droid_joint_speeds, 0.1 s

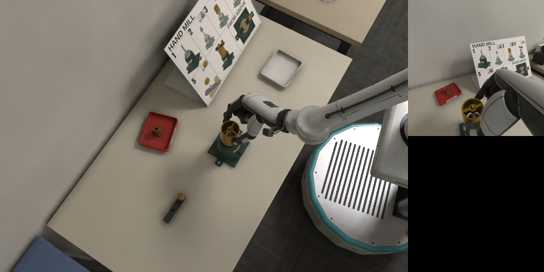R joints -32 11 117 -84 39 142, 661 251 970, 45 38 -81, 65 -76 1, 34, tips 21 26 177, 21 98 178, 9 64 89, -14 60 80, -31 60 72. Torso joints 463. Camera 540 695 2119, 16 -32 -94, -93 -36 -3

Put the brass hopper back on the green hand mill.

[-0.02, 0.00, 0.02, -0.03, 0.01, 0.05, 0.86, 0.000, 0.000, 0.000, 0.000, 0.000, 0.000, 0.000, 0.000, 0.000, 0.000, 0.000, 0.000, 0.000, 0.000, 0.000, 0.000]
